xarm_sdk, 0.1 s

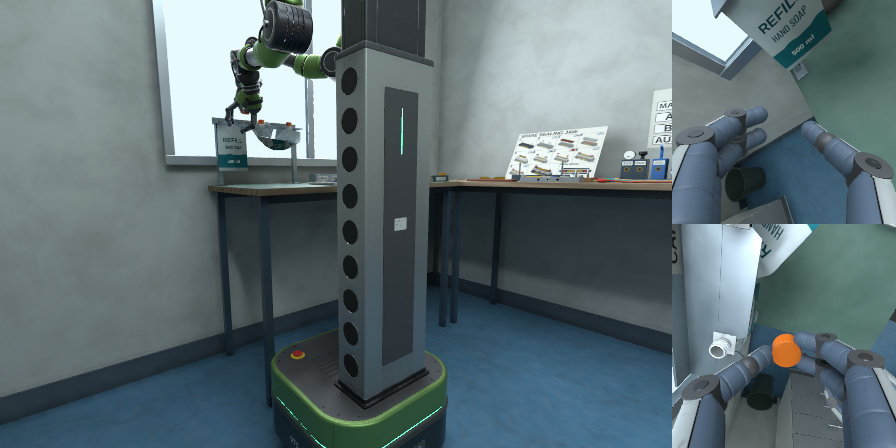R 588 99 1132, 2 4 -100, -94 -34 -3, 17, tips 0 -17 144, 12 18 146, -12 17 146. L 465 183 1046, 73 15 -66, -39 -70 -59, 32, tips 0 25 146, 12 -24 147, -12 -24 147. Base. Camera -779 665 864, 79 -59 -15, -60 -80 -1
right.set_servo_cartesian([587.7, 98.7, 1132.4, -178.4, 1.9, -69.9])
right.set_gripper_position(117)
right.move_thumb(0.0, -17.1, 144.0)
right.move_index(11.5, 17.5, 145.9)
right.move_middle(-11.5, 17.3, 145.9)
left.set_servo_cartesian([464.6, 182.9, 1046.3, -138.2, -27.0, -51.4])
left.set_gripper_position(213)
left.move_thumb(0.0, 25.1, 145.7)
left.move_index(11.5, -23.5, 146.8)
left.move_middle(-11.5, -23.6, 146.8)
base.move(0.0, 0.0, 0.0)

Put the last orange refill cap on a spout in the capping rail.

right.set_servo_cartesian([634.3, 126.3, 1154.3, -179.3, 0.9, -69.6])
right.set_gripper_position(19)
right.move_thumb(0.0, -5.1, 139.3)
right.move_index(11.5, 7.0, 142.3)
right.move_middle(-11.5, 7.4, 142.4)
left.set_servo_cartesian([464.7, 183.0, 1046.2, -138.2, -27.0, -51.5])
left.set_gripper_position(211)
left.move_index(11.5, -23.1, 146.0)
left.move_middle(-11.5, -24.1, 147.0)
base.move(-0.1, 0.1, 0.0)
